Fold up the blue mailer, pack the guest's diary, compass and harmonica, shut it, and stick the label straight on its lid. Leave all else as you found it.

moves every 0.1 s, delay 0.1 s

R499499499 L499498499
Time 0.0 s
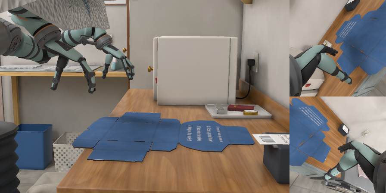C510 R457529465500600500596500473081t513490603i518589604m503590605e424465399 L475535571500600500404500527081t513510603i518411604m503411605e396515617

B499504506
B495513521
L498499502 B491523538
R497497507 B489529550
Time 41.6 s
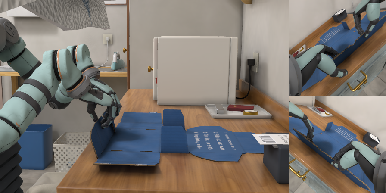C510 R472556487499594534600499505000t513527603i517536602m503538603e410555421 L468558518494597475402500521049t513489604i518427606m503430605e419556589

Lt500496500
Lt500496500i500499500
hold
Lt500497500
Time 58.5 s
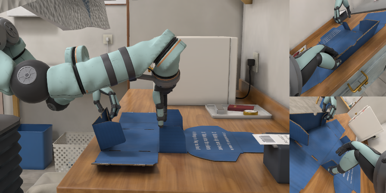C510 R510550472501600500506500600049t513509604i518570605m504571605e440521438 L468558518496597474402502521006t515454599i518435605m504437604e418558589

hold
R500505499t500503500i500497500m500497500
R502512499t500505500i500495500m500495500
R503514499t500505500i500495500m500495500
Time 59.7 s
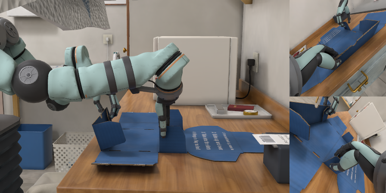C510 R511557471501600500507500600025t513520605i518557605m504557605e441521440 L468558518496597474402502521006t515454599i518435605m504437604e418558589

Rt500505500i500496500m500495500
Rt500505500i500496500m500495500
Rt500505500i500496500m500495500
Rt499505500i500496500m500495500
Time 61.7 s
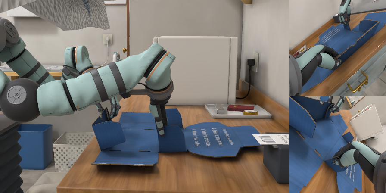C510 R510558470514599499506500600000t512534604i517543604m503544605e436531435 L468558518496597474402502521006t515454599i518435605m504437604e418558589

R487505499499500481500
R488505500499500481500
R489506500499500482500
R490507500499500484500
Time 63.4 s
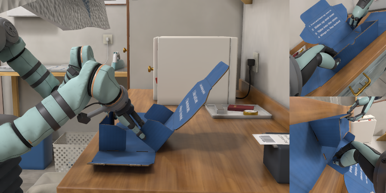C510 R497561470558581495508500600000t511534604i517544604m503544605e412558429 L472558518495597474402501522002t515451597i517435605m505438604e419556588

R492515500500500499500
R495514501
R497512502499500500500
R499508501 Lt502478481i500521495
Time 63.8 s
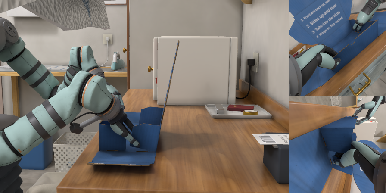C510 R494566471560580495508499600000t510534604i517544604m503543605e407561430 L472558518495597474402501522002t515451597i517435605m505438604e419556588

Rt508530483m501487493
R500505499500500500500
hold
hold
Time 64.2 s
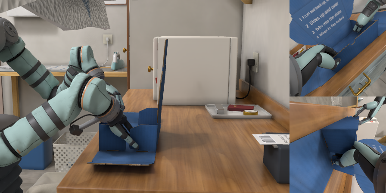C510 R493567471560580495508500600000t511534604i517544605m504543605e406562430 L472558518495597474402501522002t515451597i518435605m505438604e419556588

L501502499t501482486i499516497m500513496
L501500499t500494496i500505499m500505499
L502499499t500501500i500499500m500499500
L502498499t500501500i500499500m500499500
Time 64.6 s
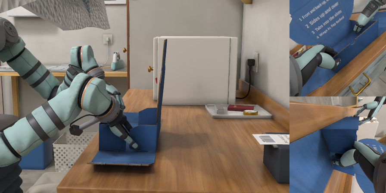C510 R494567471560580495508500600000t512534604i517544605m505543605e406562430 L472558518495597475402501522004t516452597i517434605m505438604e420556588

L502497499t500501500i500498500m500498500
L502496499t500501500i500497500m500497500
L502496499t499508501i500494500m500494500
L502495499t498528505i500488500m500489501
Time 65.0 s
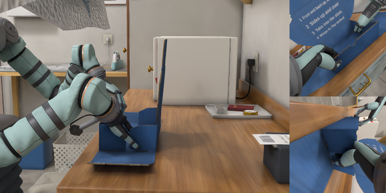C510 R494567471560580495508500600000t512534604i517544605m505543605e406562430 L473557518494597475402500522011t515457599i517431605m505435605e421555588

L504489500t498539504i500486499m499489500
L507482500t498528504i501488499m499494501
L509474504t499513501i500498500m499499500
L510470511500502500500i500504500m499502500
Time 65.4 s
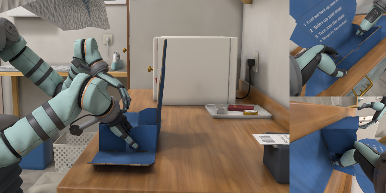C510 R494567471560580495508500600000t512534604i517544605m505543605e406562430 L475551518494597475402500522058t513491604i518416605m504424605e424553587

L510477526501507500500i500507501m499503500e505487517
L509488541501511499500i500506500m500503500e493494526
L509495549500513499500i500505500m500503500e486497530
Rt508531482 L509499551500514500500i500504500e484498527
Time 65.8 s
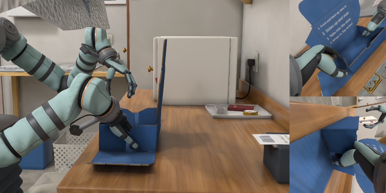C510 R493567471560580495508500600000t512534604i517544605m505543605e406562430 L480543532492597476406500534054t513491604i518424605m503428605e427547594

R499505498500500500500 L509505549499511501500i500504500e483501522
L509511548497507502500i500504500e482504517
L509515548495504503500e482506513
L508516546494503503500e485504510
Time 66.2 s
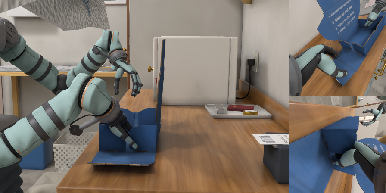C510 R493567471560580495509500600000t512534604i517544605m505543605e406562430 L484547554486595474412500547050t513491604i518428605m503429605e419547605

L507514538496502503500e490502507
L505510529497501502500e495500504
L502505515499501501500
hold
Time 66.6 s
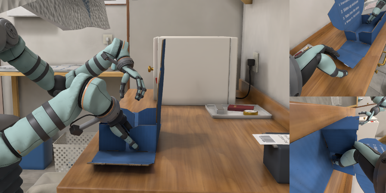C510 R493567471560580495509500600000t512534604i517544605m505543605e406562430 L487552570482593467413500550050t513491604i518429605m503429605e413549608

hold
hold
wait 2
L500498498
hold
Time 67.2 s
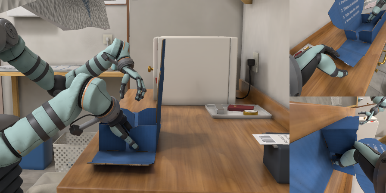C510 R493567471560580495509500600000t512534604i517544605m505543605e406562430 L486553570481593468413500550050t513491604i518429605m503429605e413549609

L500499498
hold
hold
L500509505495498503500
L501520510490496505500
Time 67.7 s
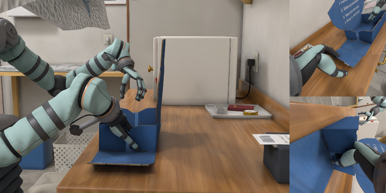C510 R493567471560580495509500600000t512534604i517544605m505543605e406562430 L487553570481593468413500550050t513491604i518429605m503429605e414548609

L501526509487496507500
L500528504486495507500
L499521494489496505500e495514486
R499504498 L498510485494498503500
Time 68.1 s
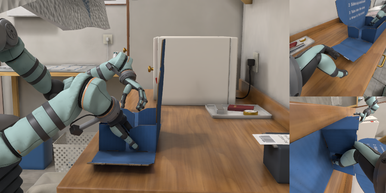C510 R493567472560580495509500600000t512534604i517544605m505543605e406562430 L487564573475583450410500544050t513491604i518429605m503429605e410553606

L498502480499501500500
L498496480502505496500
L499492481503509492500
L499490483504512489500
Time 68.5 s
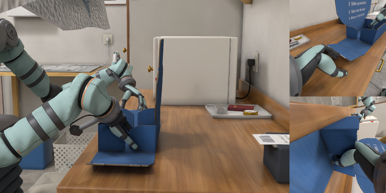C510 R493567471560580495509500600000t513534604i517544605m505542604e406562430 L486566566474581447411502546049t513491604i517431605m503429605e409557602

Rt507531482i499480489m499489495 L499490483504514487500
L499491483504514487500i502496500
L500491485503513487500i502497500e507502489
L500490486502513486500
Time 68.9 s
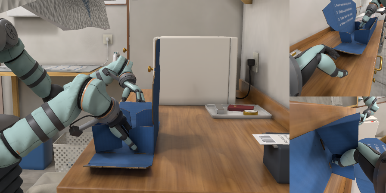C510 R493567471560580495509500600000t515534604i517545605m506541605e406562430 L487562560481587456423515562050t513491604i517430605m503429605e412557599

L500489485502513486500
L499489485501513486500
L500489485499512486500
Rt504531482m499489493 L500489484498512487500
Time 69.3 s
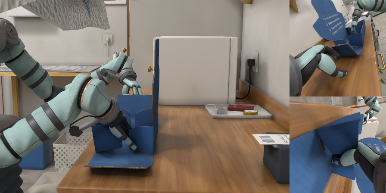C510 R493567471560580495509500600000t515534604i517545605m506541605e406562430 L487558554492591460441528576050t513491604i518429605m503429605e414557595

L500490484497512487500i500499500
Rm499490494 L501491484496512487500
Rm501493496 L501491483495513488500e508501483
L502492482494513488500
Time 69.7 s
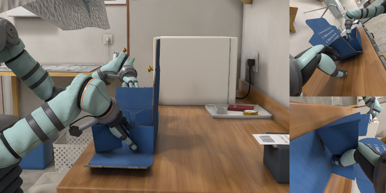C510 R493567471560580495509500600000t514534604i517545605m503541605e406562430 L488554547503590456464542583050t513491604i518429605m503429605e417558590

Ri499479488m500490495 L503491481492512490500i500499500
L503488480491512493500
Rt504530482m501492496 L504487479491512496500
Rm502494497 L506487478490512498500
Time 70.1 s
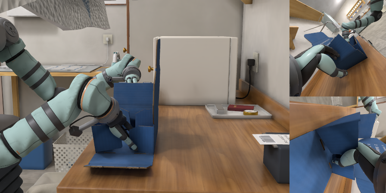C510 R493567471560580495509500600000t514535604i517545605m502541605e406562430 L489550538507583445487556582050t513491604i518430605m503429605e421557584

L506494478490511499500
Rt503530483m501492496 L506503477490510499500
L504509478493506500500i499499501
L502512482496502500500
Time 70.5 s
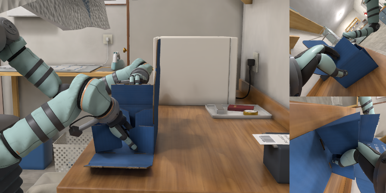C510 R493567471560580495509500600000t514535604i517545605m503542605e406562430 L492548528498573432503568573050t513491604i518429605m503429605e428553577

L501508490
hold
L500500499i500501499
hold
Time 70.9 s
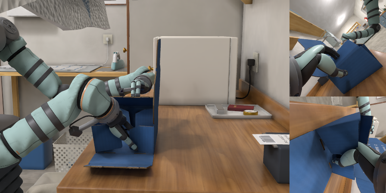C510 R493567471560580495509500600000t514535604i517545605m502541605e406562430 L493551523496570429504571570050t513491604i517428606m504429605e428553573

Rt502529483m502493496 L500501499502500500500t500497500i500498499m500502500
L501505498506500500500t500495500i500503500m500505500
L501509497510499500500t500495500i500505500
L501511497513499500500t500496500i500510500m499505500
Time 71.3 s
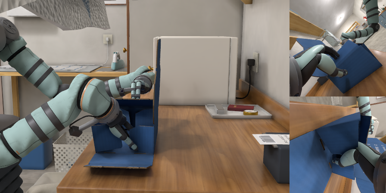C510 R493567471560580495509500600000t514535604i517545605m502541605e406562430 L493552523496573431505569572048t513489604i517429605m504429605e429553573

L502511498515499500500t500496500i501500500m499500500e504496498
L502510499515499499500t500496500
Rt501529484i498478488m502492496 L500511499515500499500t500498500i500504500m500503500
L500514498516500500500t500496499i499508500m500506500
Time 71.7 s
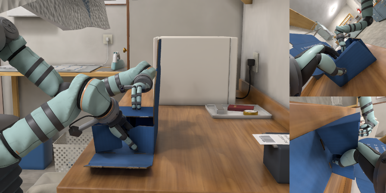C510 R493567471560580495509500600000t514535604i517545605m502542605e406562430 L494555522498584446505554584044t513484604i518429605m503427605e430551573

L501516498517499500500
Ri498479489 L501514499517499500500
L500507500515500499500t500497500i500507500m500504500
L499506500514500499500t500496500i500507500m500504500
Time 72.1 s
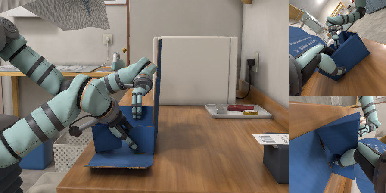C510 R493567471560580495509500600000t513535604i518545605m502541605e406562430 L494560522498593464505537593037t513481604i518433605m503431605e432549573

L499505500512499498500t500494499i500508499m500504500
Rt501529484i498478488m502491495 L501504501508498492500t500493499i500509499m500505500
L502503502503498486500t501493499i500510499m500505500e488513496
L503503503501497482500t501494498i499511498m500506499
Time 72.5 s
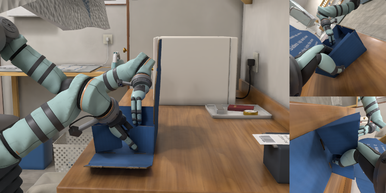C510 R493567471560580495509500600000t513535604i518546605m501541605e406562430 L494563521504598483505517598028t513475603i518436605m503435605e432549573

L504504504501497481500t499509502i499503500m500503500
L503505504501497481500t499512502m500503500
L502507503501496481500t499512502m500503500e480517505
Rt500528484i498477487 L501510501500497482500t500505501i500504500m500504500e478517506
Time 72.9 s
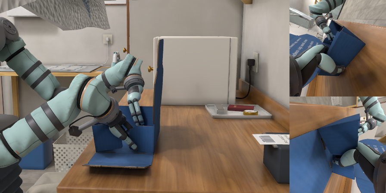C510 R493567471560580495509500600000t513535604i518546605m501541605e406562430 L496564522532594484506515599030t513479604i518436605m503436605e424557572

L499512501500498483500t500501500i500505500m500505500e477515505
L499511501505498488500t500499500e486508508
L500513501509499493500i500505499m500505499e494504506
L501513503506500495500i500505499
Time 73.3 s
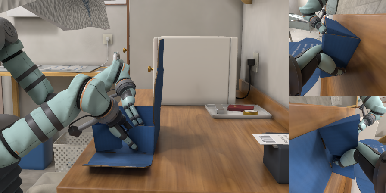C510 R493567471560580495509500600000t513535604i518546605m501542605e406562430 L496566521551585487505512599034t512484605i518437606m503438606e418561575

Rt500528484m503490494
hold
hold
hold
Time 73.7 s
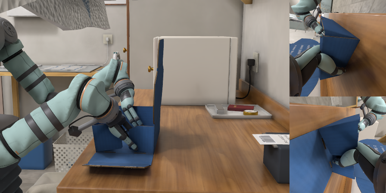C510 R493567471560580495509500600000t513535604i518546605m502542606e406562430 L496566521553584494505504600032t512483605i518439606m503440605e418561575

Li501505500
hold
Li501505499m501502499
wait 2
Li500504499m500501500
Rt499528485
Lt500496500i500502500m499500500
L502509506500500498500t500494500i500501500
L502507507502500498500t500494500i499500500
L503505508503501498500t500494500i500501500m501500500
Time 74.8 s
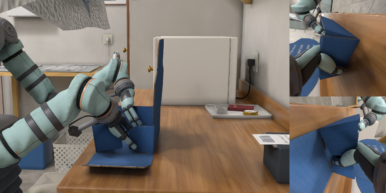C510 R493567471560580495509500600000t513535604i518545605m503542605e406562430 L496566521553585494505504600031t512481605i518438605m503439605e419560575

L503503508502501499500t500495500i500501500m501500500
L502503507501500499500t500495500i500501500
L502502506t500495500m500501500
L502501506t500495500i500501500m500501500
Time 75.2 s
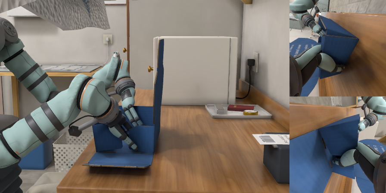C510 R493567471560580495509500600000t513535604i518545605m503542605e406562430 L496566522552585498505499600026t513474605i518434606m504436605e420559576

L501501505500501499500t500495500m500501500
L501500504t501488495i500511498m500506498
L501499504t503475488i500521495m500512497
Lt505467479i499528491m500516495
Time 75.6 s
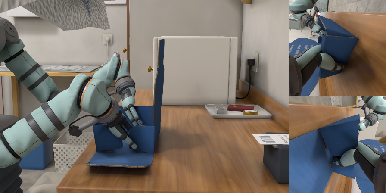C510 R493567471560580495508500600000t513535604i518545605m503542605e406562430 L496566523553585499505498600023t513470605i518434606m504435605e420559577

L500498503t504468481i499524493m500513496
L499497502t504467480i499523492m500512496
Rt498528485m502489493 L499496502499501499500i500522493
hold
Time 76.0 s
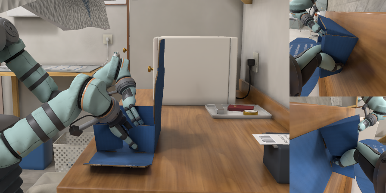C510 R493567471560580495508500600000t513535604i518545605m502542606e406562430 L497566524552585500505497600015t513467604i517440605m503440605e421559577

hold
L499501501496501499500
L499504501495500499500
L499507501495501498500
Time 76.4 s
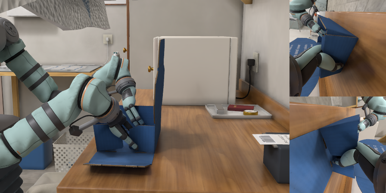C510 R493567471560580495508500600000t512535604i518545605m502542605e406562430 L497566524553585499505498600014t513467604i518440605m503441605e420559577

L499510501495502498500
hold
L500510502
hold
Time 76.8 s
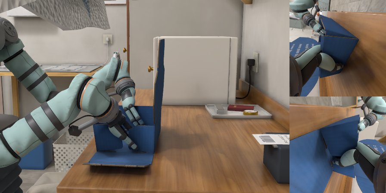C510 R493567471560580495508500600000t512535604i518545605m502542605e406562430 L496566523552585498503501600014t512469604i518442605m503442604e419560577

L500510502497502497500
hold
hold
L500508502498503498500
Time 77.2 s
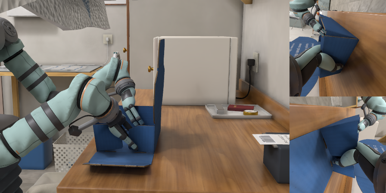C510 R493567471560580495508500600000t512535604i518545605m502542605e406562430 L496566523552585498503501600014t511468604i518442605m503442604e420560577

L500506503499503498500
L500505503499503498500
L500504503499503498500
L500502503499502498500
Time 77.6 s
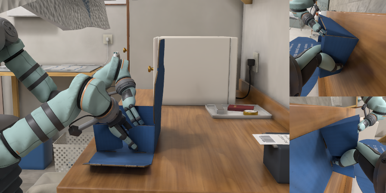C510 R493567471559580495508500600000t512535604i518545605m502542605e406562430 L496566523551586499503499600014t511468604i518442605m503442604e420559577

L500501503
L500500503
L500499503499502498500
L500498503
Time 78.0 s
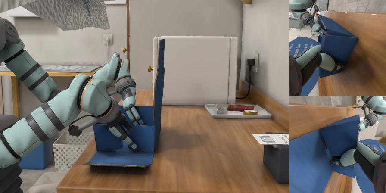C510 R493567471559580495508500600000t512535604i518545605m502542605e406562430 L497566524552585500504498600013t512467604i518442605m503442604e421559577

L500497504
L499496503
L499495502499501499500
L499495502
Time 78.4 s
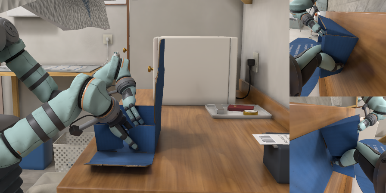C510 R493567471559580495508500600000t512535604i518545605m502542605e406562430 L497565524553585500505497600013t513467604i518441605m503442604e421559578

L499495502
hold
Rt498528485i498477486m502488493
L500500502497501499500
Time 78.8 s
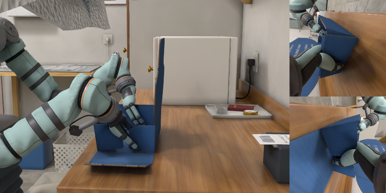C510 R493567471560580495508500600000t512535604i518545605m502542605e406562430 L497565524553585501504496600013t513467604i518441605m503442604e421558578

L500503502496501499500
L499504501496501499500e493506497
L499505501496501499500e492506496
L499508501496502498500
